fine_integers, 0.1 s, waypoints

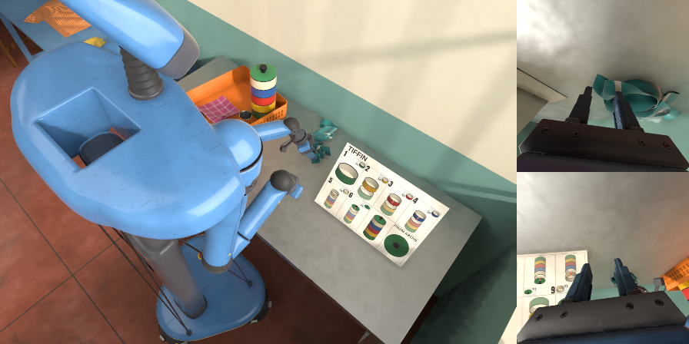R 379 -200 154, 47 7 -88, -14 99 1, 40. L 644 -98 54, 37 -33 -87, 67 75 0, 38. Base. Camera -238 -600 1298, 42 40 -81, 69 -73 -1
37877,-19987,15449,-1860,26456,542,4042,64386,-9785,5379,9419,24664,-2516,3845,0,0,0

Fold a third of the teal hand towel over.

37855,-19921,15450,-1977,26452,523,4042,65483,-10950,1979,9333,24536,-2631,3845,2,-36,0
